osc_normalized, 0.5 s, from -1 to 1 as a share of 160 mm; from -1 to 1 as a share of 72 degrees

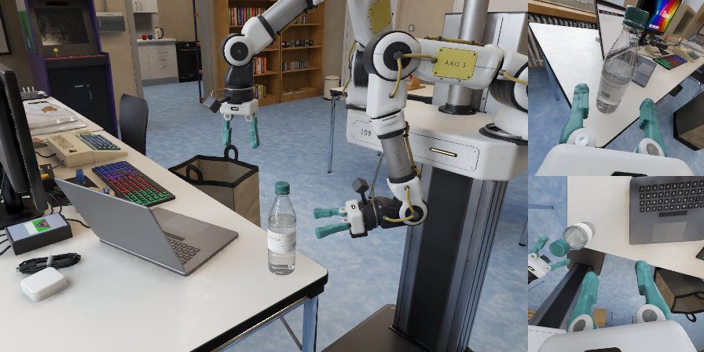R 457 -228 291, -1 0 -100, 52 -85 -1, 52. L 372 -57 126, 72 -66 -22, -68 -73 0, 72. Camera 936 457 543, -58 -73 -38, -78 62 -1

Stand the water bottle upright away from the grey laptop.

[0.000, 0.000, 0.000, 0.000, 0.000, 0.000, -0.45, -0.013, 0.012, 0.002, 0.004, 0.005, 0.002, -1.00]
